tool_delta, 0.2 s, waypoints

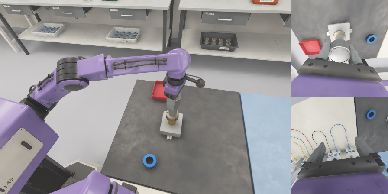R -79 449 23, 0 100 0, 33 0 94, 94. L 81 555 437, 1 100 0, -51 0 -86, 53. Base. Camera 756, -5 76 64, 100 7 0

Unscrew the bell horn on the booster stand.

R500500500 L500500500499499500513 B500500500
